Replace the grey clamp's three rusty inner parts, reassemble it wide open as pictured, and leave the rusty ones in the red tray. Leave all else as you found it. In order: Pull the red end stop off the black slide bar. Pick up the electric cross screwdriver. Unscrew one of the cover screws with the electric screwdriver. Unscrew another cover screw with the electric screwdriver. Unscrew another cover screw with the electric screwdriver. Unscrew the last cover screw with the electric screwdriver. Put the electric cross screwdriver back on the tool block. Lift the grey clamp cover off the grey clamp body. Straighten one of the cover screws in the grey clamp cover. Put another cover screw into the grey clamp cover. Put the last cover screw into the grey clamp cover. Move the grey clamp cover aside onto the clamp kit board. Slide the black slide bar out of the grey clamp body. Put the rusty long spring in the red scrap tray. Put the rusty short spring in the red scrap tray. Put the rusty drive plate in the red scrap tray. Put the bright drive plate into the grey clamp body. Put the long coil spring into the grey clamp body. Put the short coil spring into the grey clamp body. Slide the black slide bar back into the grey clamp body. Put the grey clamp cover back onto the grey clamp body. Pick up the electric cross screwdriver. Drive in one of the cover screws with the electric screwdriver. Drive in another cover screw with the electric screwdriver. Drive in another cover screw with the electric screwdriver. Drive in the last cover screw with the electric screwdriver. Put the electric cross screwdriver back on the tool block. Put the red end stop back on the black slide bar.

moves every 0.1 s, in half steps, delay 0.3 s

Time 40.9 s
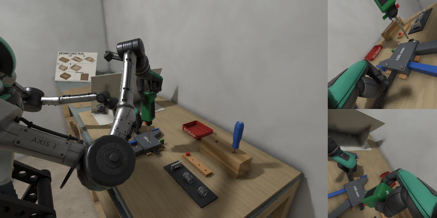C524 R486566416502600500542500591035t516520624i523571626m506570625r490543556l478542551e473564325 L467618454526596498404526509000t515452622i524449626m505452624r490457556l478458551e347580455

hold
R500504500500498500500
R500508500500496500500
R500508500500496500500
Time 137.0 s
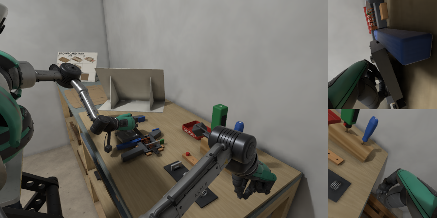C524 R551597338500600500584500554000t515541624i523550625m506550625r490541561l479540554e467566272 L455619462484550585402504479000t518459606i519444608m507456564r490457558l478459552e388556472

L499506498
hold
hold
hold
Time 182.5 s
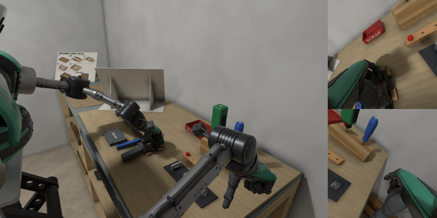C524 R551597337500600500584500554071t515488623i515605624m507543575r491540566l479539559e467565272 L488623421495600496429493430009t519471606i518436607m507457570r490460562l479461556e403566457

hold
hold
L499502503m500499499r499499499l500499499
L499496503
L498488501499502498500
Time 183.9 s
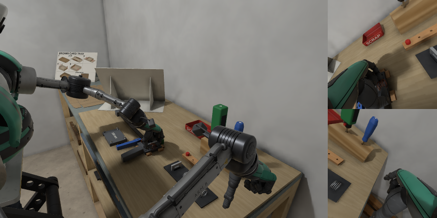C524 R551597338500600500584500554071t515488623i515605624m507543575r491540566l479539559e467565272 L489621419495600495428493431010t518471606i518436607m507456566r490458559l479460553e405565456

L500508500
Lt501498499
L498500501
L498492501t501497499i501504499m500500499l500500499
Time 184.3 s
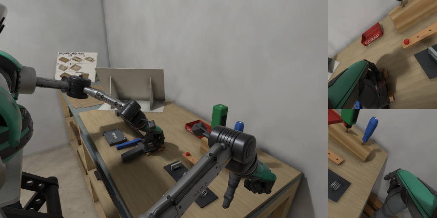C524 R551597338500600500584500554071t515488623i515605624m507543575r491540566l479539559e467565272 L490622419496600495428494431009t517471606i518436607m507456568r490459560l479460554e405565455

L500482500m500500498r500499499
L500474500t500498499
L500462500i500503499m500501500
L503452503m500500501r500500501l500500501
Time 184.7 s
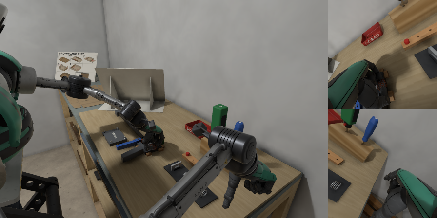C524 R551597338500600500584500554071t515488623i515605624m507543575r491540566l479539559e467565272 L490622419495600495428493431009t518471606i518436607m507456567r490459560l479460554e405565456

L524454520501502497500m500500502
L548466538502504495500
L567482553503506492500e514480492
L578492562505508491500e516484486
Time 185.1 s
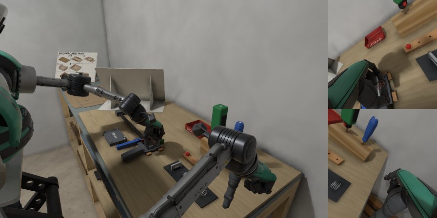C524 R551597338500600500584500554071t515488623i515605624m507543575r491540566l479539559e467565272 L490614419496600495428493431009t518471606i518436608m507456566r490458559l478460554e406562456

L583498568506508489500e518490481
L583500568505508487500l501500500e523492477
L583500568505508487500t500497499i501504498m500500499r500500499
L582500566505510487500i501505498m500500498l501500499
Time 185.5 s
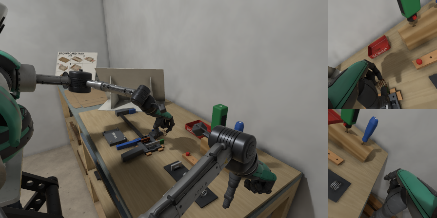C524 R551597338500600500584500554071t515488623i515605624m507543575r491540566l479539559e467565272 L503610429499600497425498434009t518470606i518436608m507456568r490458560l478460554e408558455

L580500563505508487500t500496499r500500498l500499498
L574500557506508489500m500500498
L556500543505506491500
L539498529503504492500
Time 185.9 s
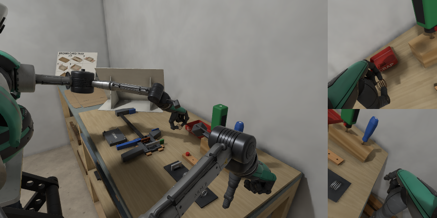C524 R551597338500600500584500554071t515488623i515605624m507543575r491540566l479539559e467565272 L521610443507600500421505439009t518471607i518436608m507456567r490458560l479460554e414557447

L521500517e532480414
Le520486441
L501502502
Lt500497498i500504498
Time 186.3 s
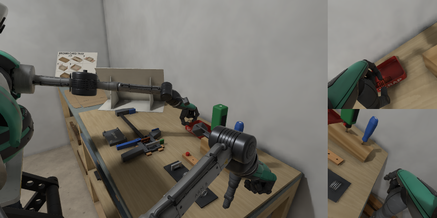C524 R551597338500600500584500554071t515488623i515605624m507543575r491540566l479539559e467565272 L533610453512599501419511443009t518471607i518437608m507456565r490458558l478459552e423554431

Lt500498499i500503499
Lm500500502r500500501l501501501
Ll501501502
R498498501 L498498501m500500502r500500502e504496481
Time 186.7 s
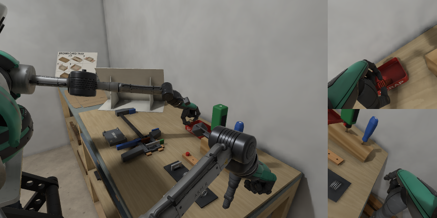C524 R551597337500600500584500554071t515488623i515605624m507543575r491540566l479539559e467565272 L534610454514599502419512443009t518471607i518437608m507456565r490458558l478459552e425552424

R497498503 L497500503e507492471 B500499499
R498500505 L496496506e506490473
R498500505 L495502504500498500500e502496486 B501498498
R498498505 Le500498496
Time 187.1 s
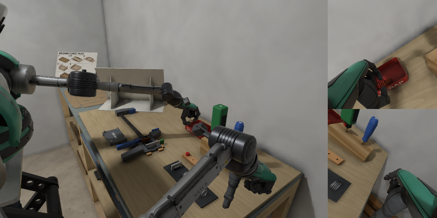C524 R551597338500600500584500554071t515488623i515605624m507543575r491540566l479539559e467565272 L534610454513599502419512443009t518471607i518437608m507456567r490458559l479460554e425552422

R499500503
hold
hold
hold
